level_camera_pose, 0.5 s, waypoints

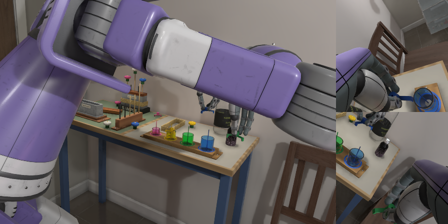R 213 245 716, 0 100 0, 47 0 88, 7, tips 15 36 124, 21 57 125, 4 58 125, -13 51 122. L 164 244 963, 0 100 0, -98 0 21, 7, tips 15 -35 125, 21 -57 125, 4 -57 126, -13 -51 122. Base. Camera 418, 2 27 96, 100 -7 0
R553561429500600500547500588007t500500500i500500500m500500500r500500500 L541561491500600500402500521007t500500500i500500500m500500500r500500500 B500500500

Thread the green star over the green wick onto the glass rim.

R553561429500600500547500588000t500506498i500497499m500497499 L542566487500600500416500555000t500494499i500502499m500504498r500499500
